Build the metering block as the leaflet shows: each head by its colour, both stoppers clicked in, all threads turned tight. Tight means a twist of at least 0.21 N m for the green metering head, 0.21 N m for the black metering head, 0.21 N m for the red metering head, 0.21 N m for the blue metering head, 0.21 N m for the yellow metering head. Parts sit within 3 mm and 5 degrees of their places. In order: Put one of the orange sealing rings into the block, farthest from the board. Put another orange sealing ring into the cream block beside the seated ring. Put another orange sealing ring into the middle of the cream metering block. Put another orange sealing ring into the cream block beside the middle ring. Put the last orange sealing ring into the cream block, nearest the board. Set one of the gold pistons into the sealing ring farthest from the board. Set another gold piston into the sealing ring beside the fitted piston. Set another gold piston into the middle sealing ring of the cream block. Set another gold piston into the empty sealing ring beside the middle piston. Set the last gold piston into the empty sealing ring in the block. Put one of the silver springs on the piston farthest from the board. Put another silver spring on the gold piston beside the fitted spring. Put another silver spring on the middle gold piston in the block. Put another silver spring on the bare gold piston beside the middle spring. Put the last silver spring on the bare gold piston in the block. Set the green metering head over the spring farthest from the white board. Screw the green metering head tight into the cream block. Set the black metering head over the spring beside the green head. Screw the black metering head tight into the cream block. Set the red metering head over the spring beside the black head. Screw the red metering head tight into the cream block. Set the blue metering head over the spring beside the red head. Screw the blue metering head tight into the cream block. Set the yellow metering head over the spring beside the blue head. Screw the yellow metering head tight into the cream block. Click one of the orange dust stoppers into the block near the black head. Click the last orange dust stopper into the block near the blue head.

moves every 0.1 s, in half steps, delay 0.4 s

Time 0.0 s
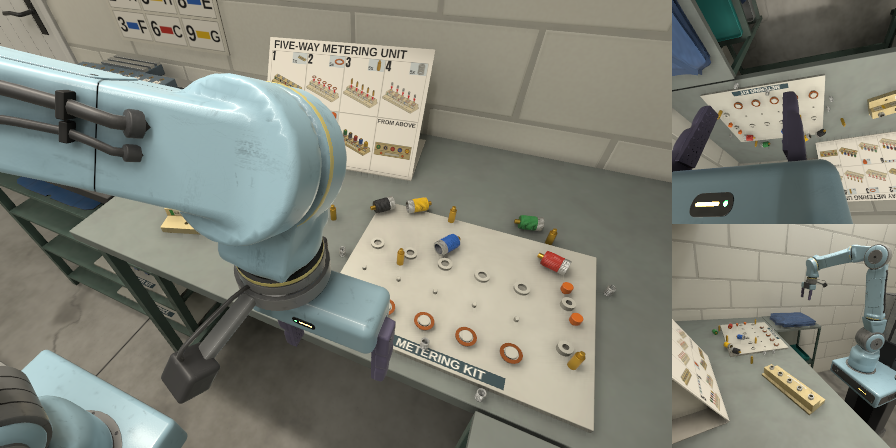C545 R489585290499600500409499541072e409518290

hold
B500495500
B500484500
B499469500
B498456500
B499448499
B499446499
B498450500
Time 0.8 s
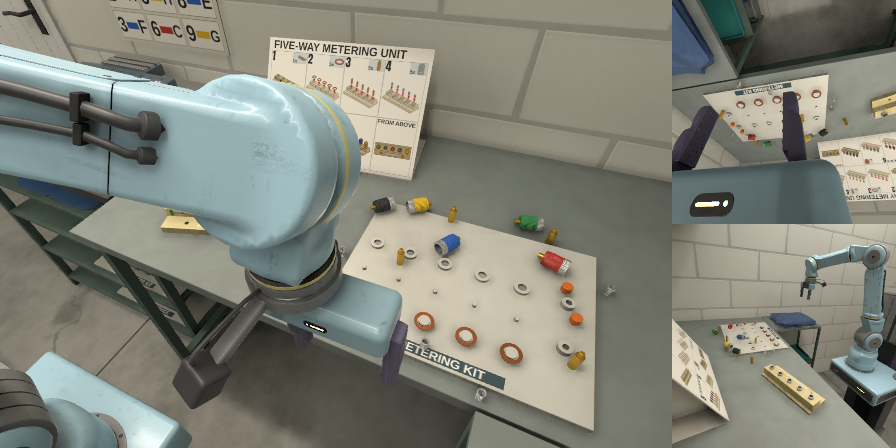C545 R493585288499600500409500541072e411518289

B499458500
B500471500
B500488500
hold
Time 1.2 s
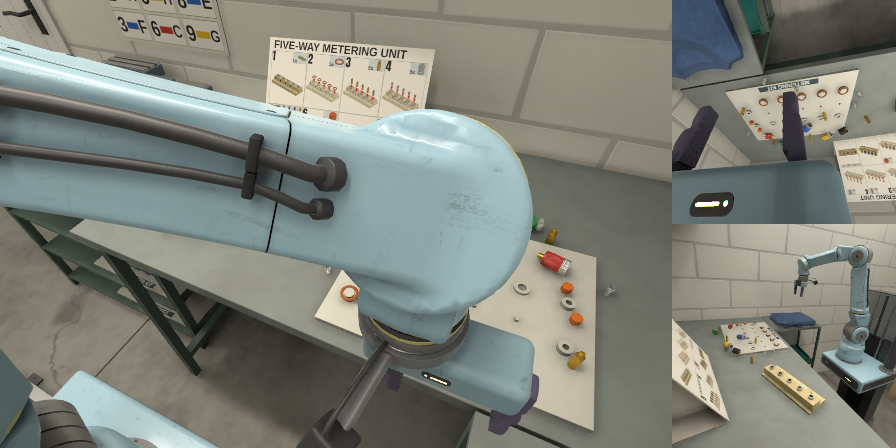C545 R513585278499600500409499541072e431518279

hold
hold
hold
R493506517500500500468
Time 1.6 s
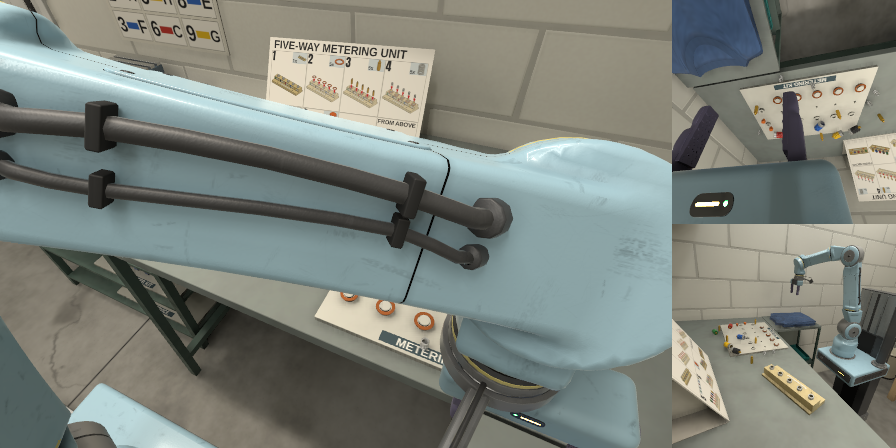C545 R523585273499600500409499541072e443518273

R489512533
R483522552
R478530564
R473538579
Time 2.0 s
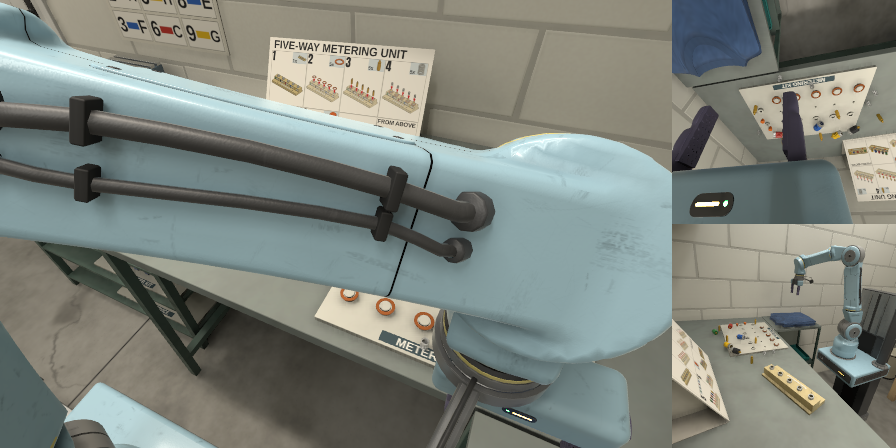C545 R522585274499600500409499541072e442518274

R470544587
R468548591
R466550595502500498500
R466552595
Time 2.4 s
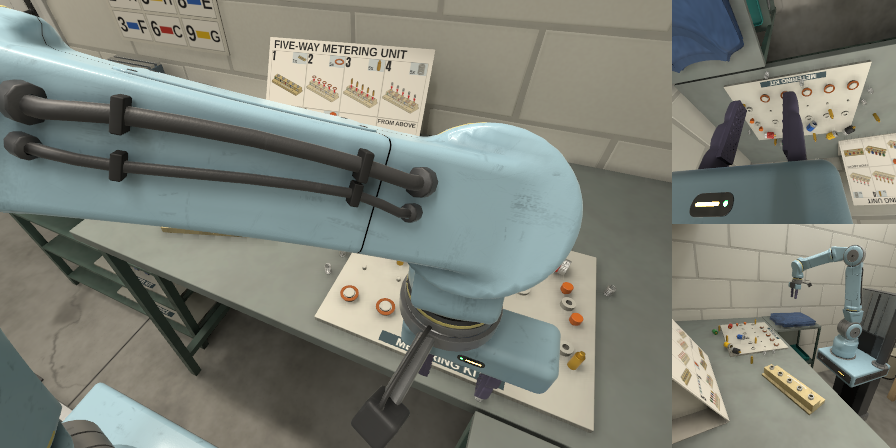C545 R518590286499600500409499541040e440518274

R466552593
R468552593
R468554591
R468556591
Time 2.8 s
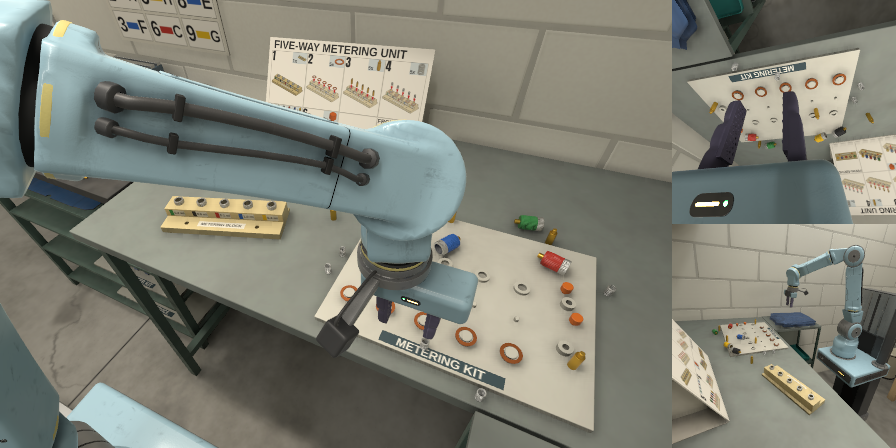C545 R510601307500600500409500541040e440518279

R468558591
R470562585
R473566577
R479566560e506530566
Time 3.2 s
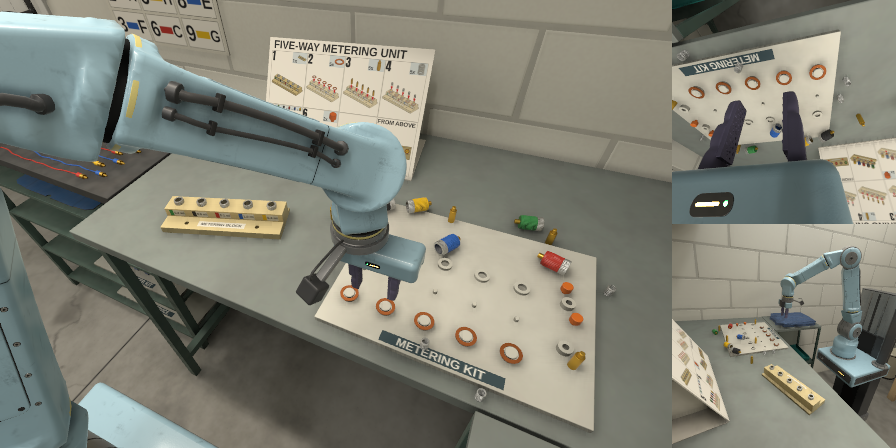C545 R503613327500600500409500541040e441521289

R485564539
R492554519
R499544506
R500528500
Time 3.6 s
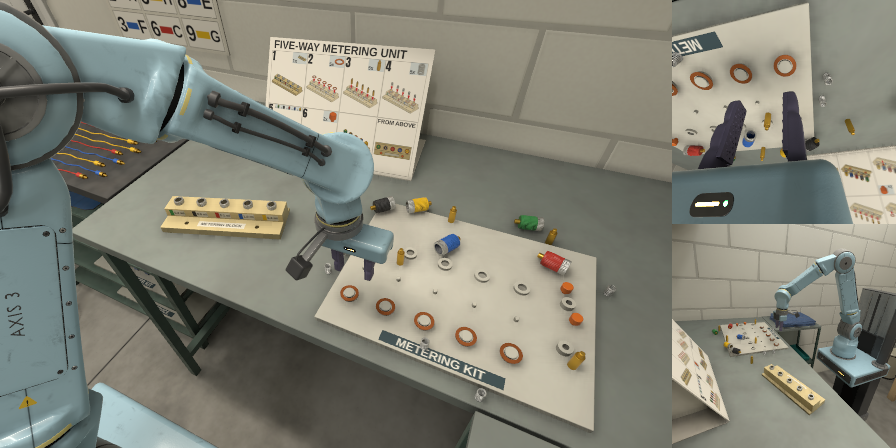C545 R496628345500600500409500541040e443526304

R500512500
hold
hold
hold
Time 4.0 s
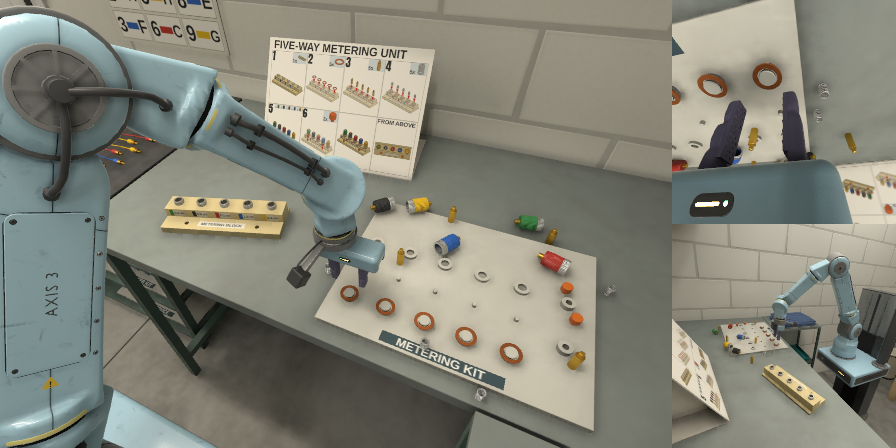C545 R495639348500600500409500541040e445531314

R500514498498500502500
R498530496
R500538498498500502500
R500534498
R502524500
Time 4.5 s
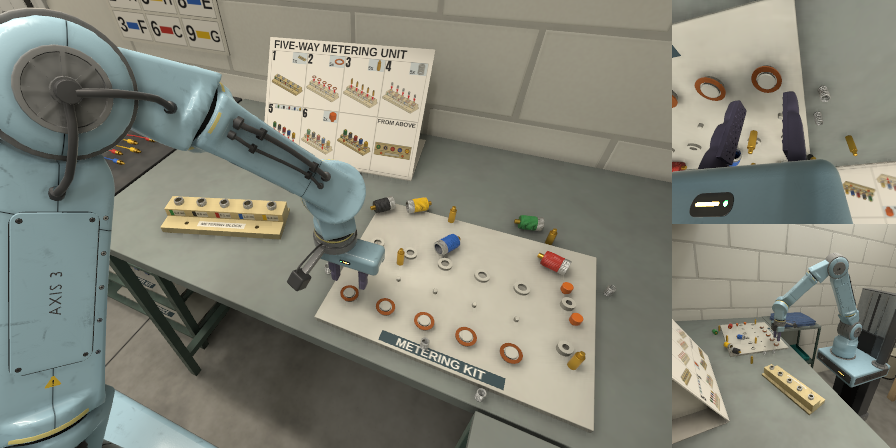C545 R495640348500600500409500541040e446532314

R502510498
R502502500
R500502500
hold
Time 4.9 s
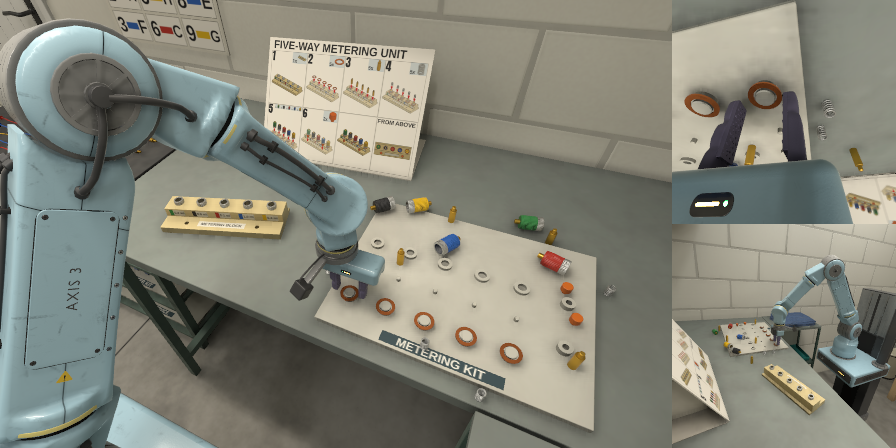C545 R495647348499600499409499541040e449535318

hold
R500500500500500500491
hold
hold
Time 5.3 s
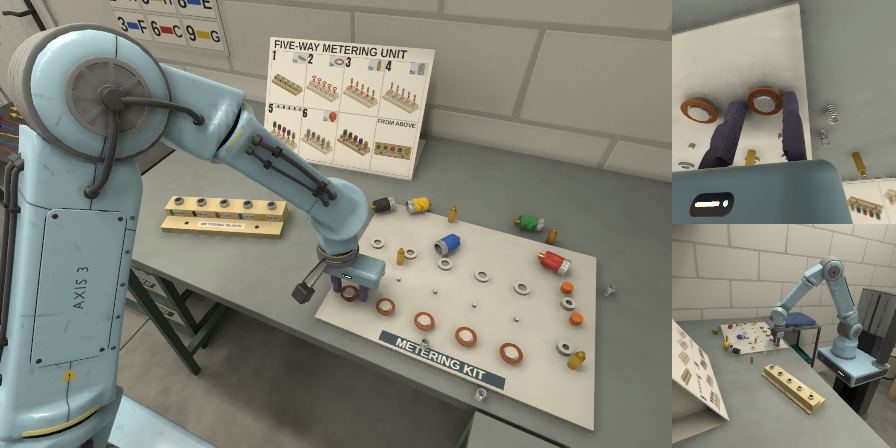C545 R495648348499600499409499541040e450536319

hold
R500496500
R500480500500500500497
R498464502
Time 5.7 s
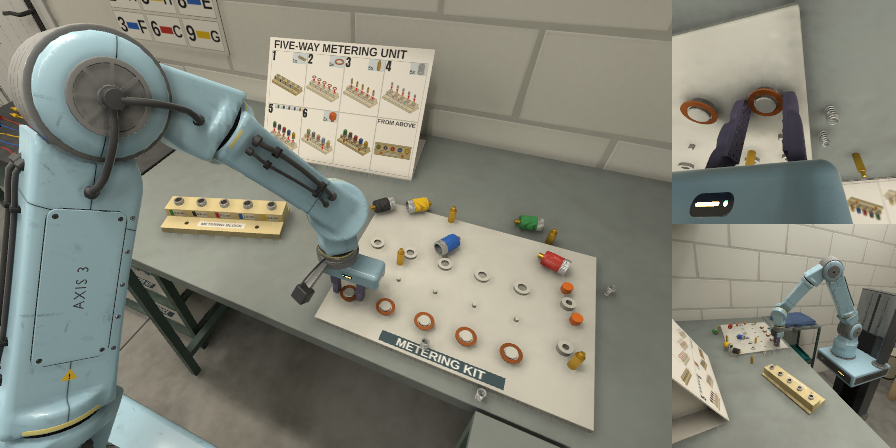C545 R495648348499600499409499541033e450536319

R481454512
R462452524502500500500
R437460542
R420476553
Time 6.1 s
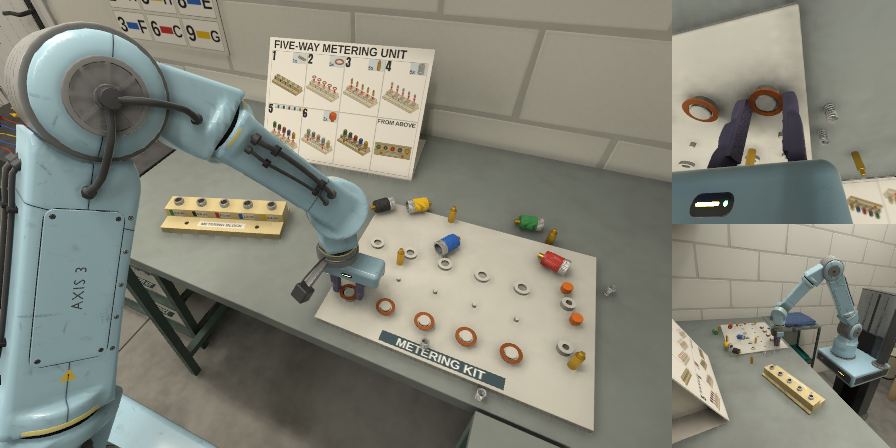C545 R495647348499600499409499541033e449535318

R409486560500500498500e441496509
R405490563e441500513
R403494563502500500500e449504515
R403498563
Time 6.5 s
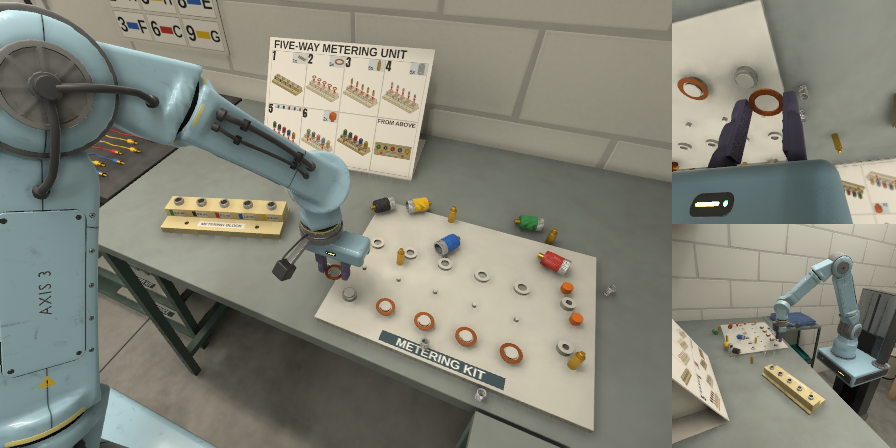C545 R487637353499600500409499541033e441530314

R403498563
R407498563
R405500563
R403500561
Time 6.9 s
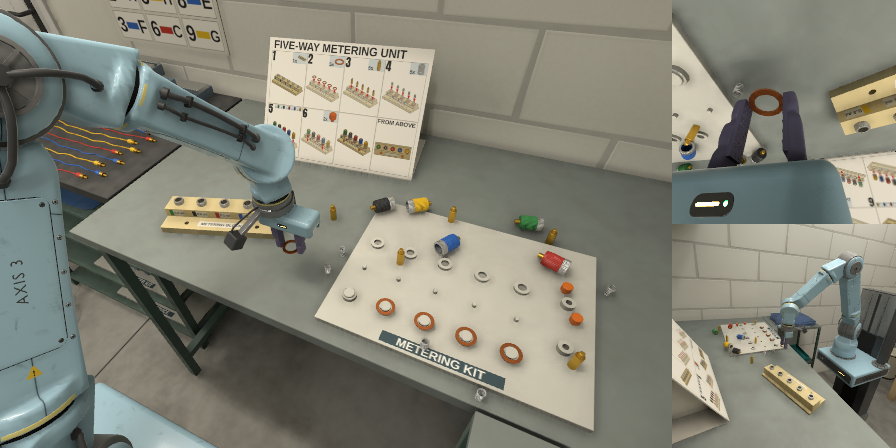C545 R466634366500600500409500541033e429530316

R403500563
R407500563500500502500
R407500561e450532529
R407502561
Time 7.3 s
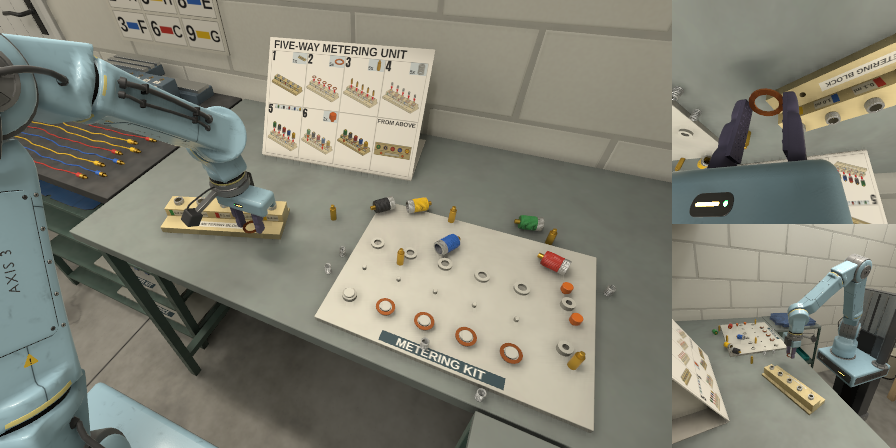C545 R445634380500600500409500541033e419533320

R407502559
R415502556
R426502549
R439504542
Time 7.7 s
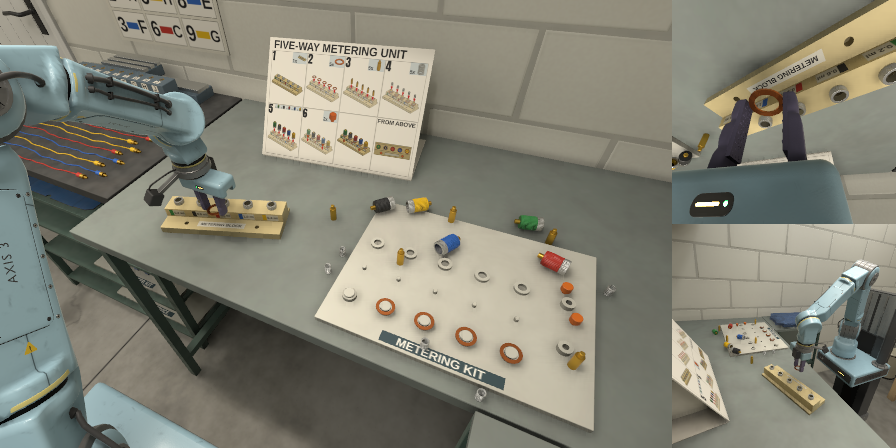C545 R424634393500600500409500541033e408539326

R458508528
R473512516
R491512507
R498508502
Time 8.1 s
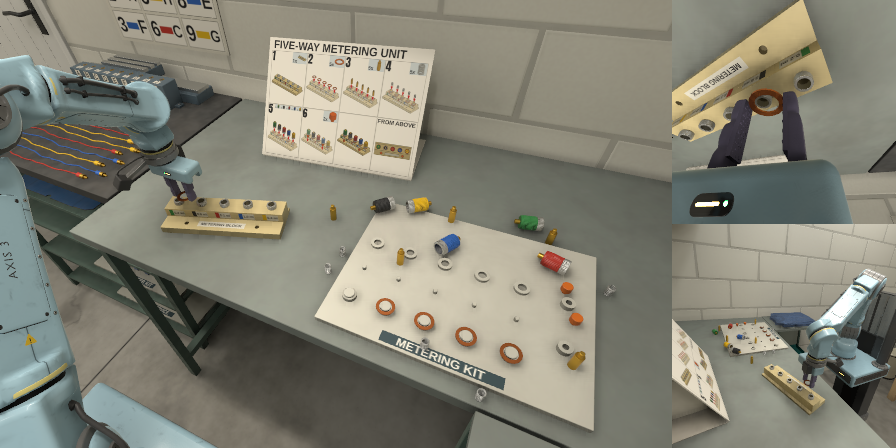C545 R405635405500600500409500541033e399546332

hold
hold
hold
R504512500498500500500
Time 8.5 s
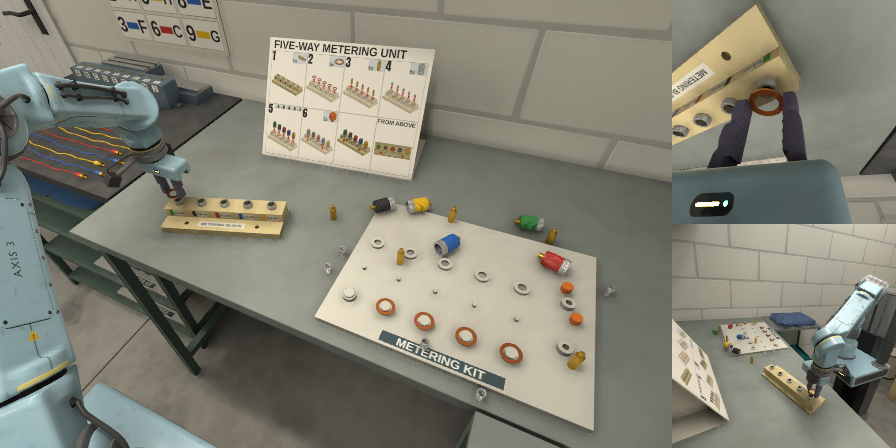C545 R398637410500600500409500541033e396551335

R504524500496500500500
R502524500
R500516500
R500510498
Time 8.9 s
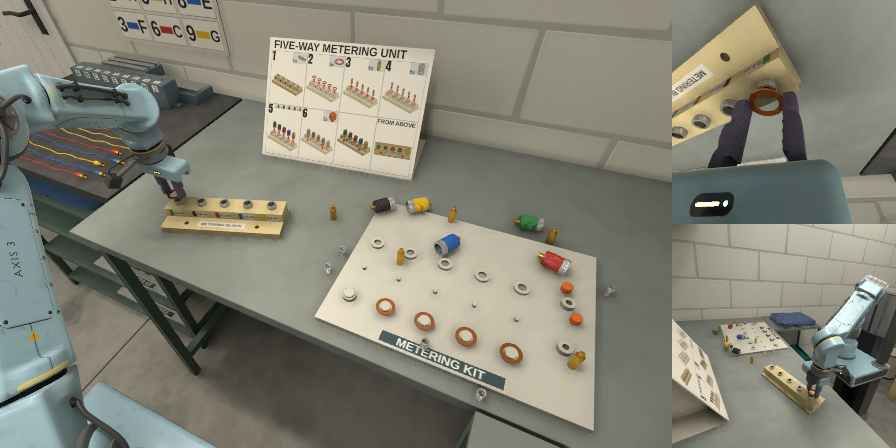C545 R398637409500600500409500541033e396551335

R500508500
hold
R500504500
hold
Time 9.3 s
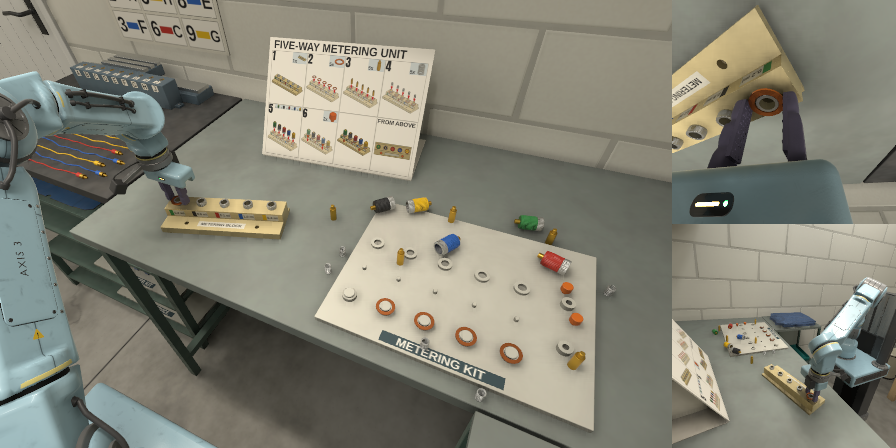C545 R399642409500600498409500541033e396553337

hold
hold
R500500500500500500507
hold
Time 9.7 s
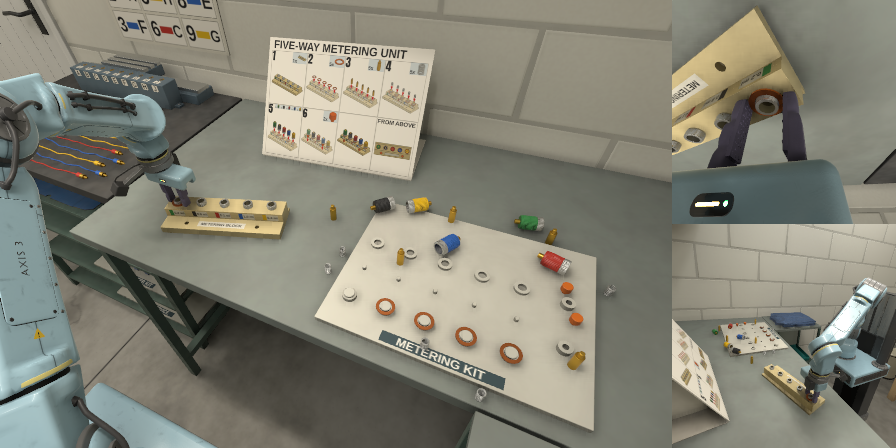C545 R399643409500600498409500541033e396553338

hold
hold
R498498500
R498494500
R500486500
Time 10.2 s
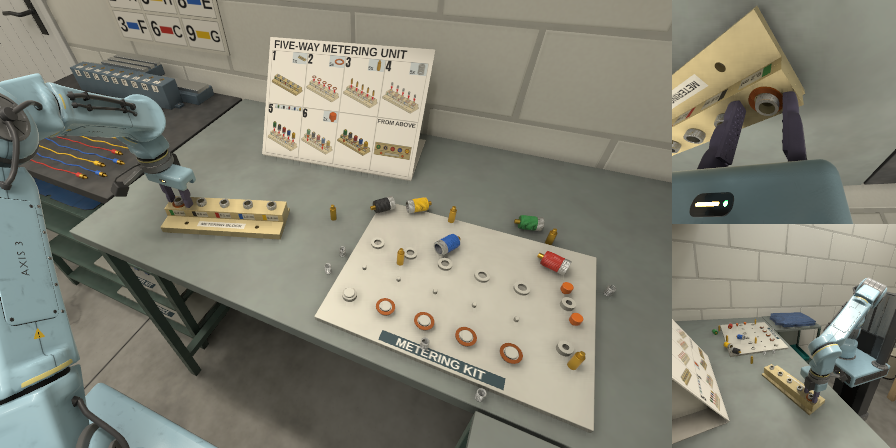C545 R399643409500600498409500541040e396553338

R504472498
R519468488
R544474472
R568486458502500500500
R582492448e533460469
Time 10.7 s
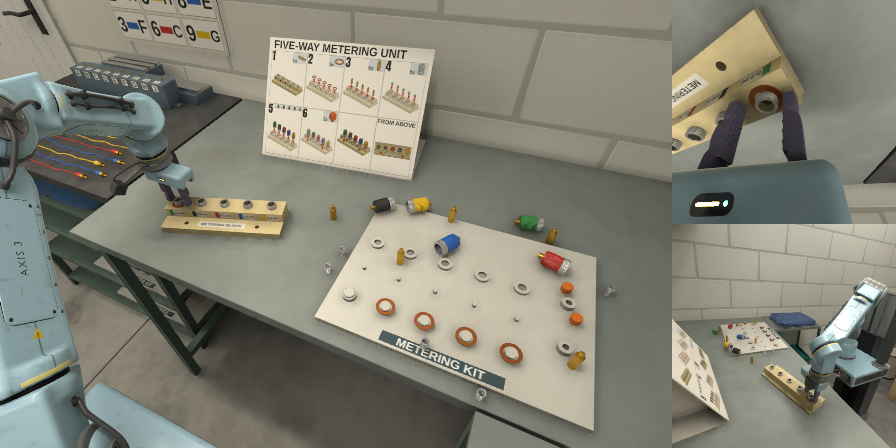C545 R399642409500600498409500541040e396553337

R591494444e537460469
R595496441e543464470
R597498439e546466472
R597498439
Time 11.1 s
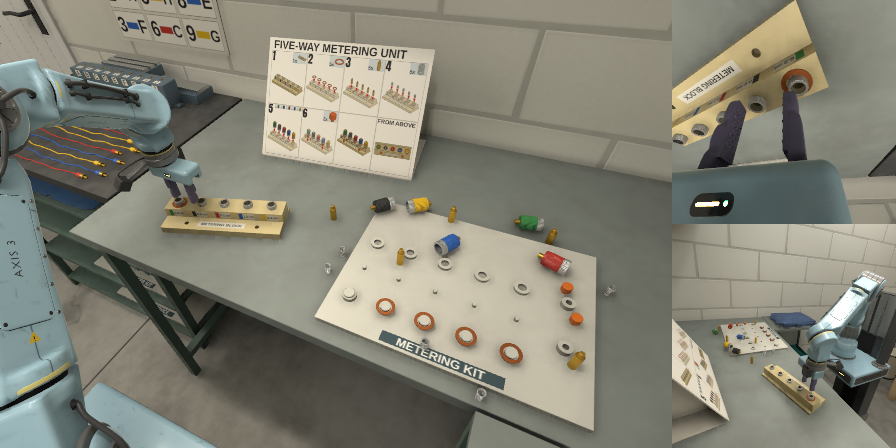C545 R407636404500600499409500541040e401546332

R597498439
R597500439
R595500439500500498500
R595500439
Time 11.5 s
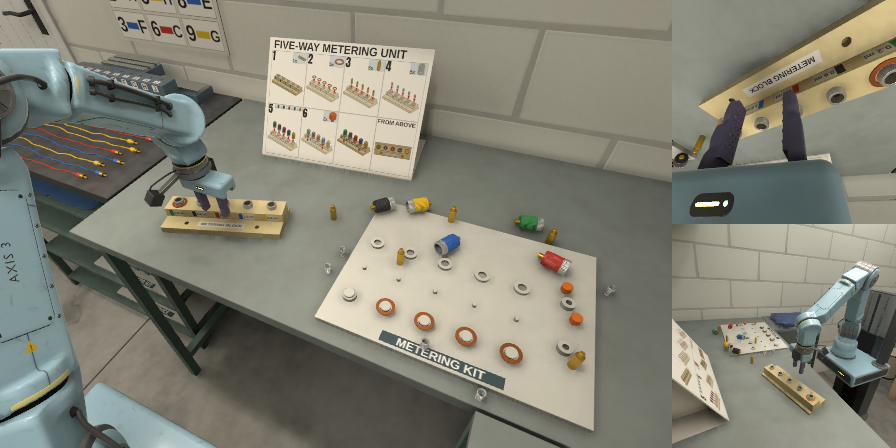C545 R428635391499600500409500541040e410538326

R597500439
R597500439
R595500441
R595500439
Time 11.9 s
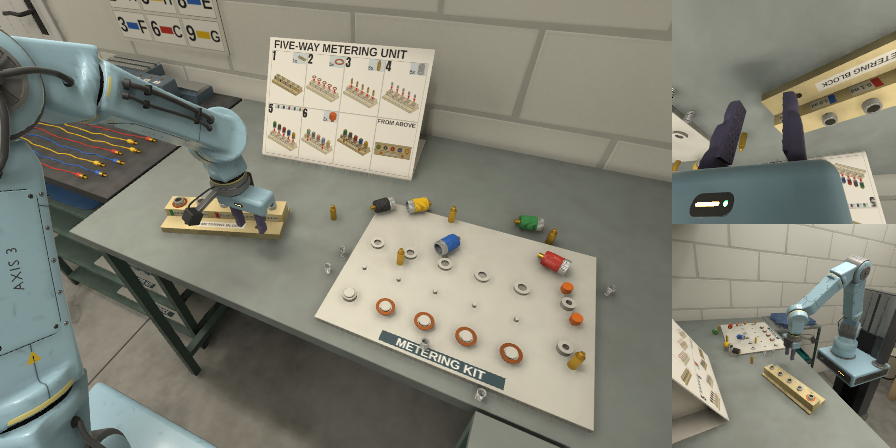C545 R450635378500600500409500541040e421533320

R595502439e543500490
R597504439
R593504441
R595506441
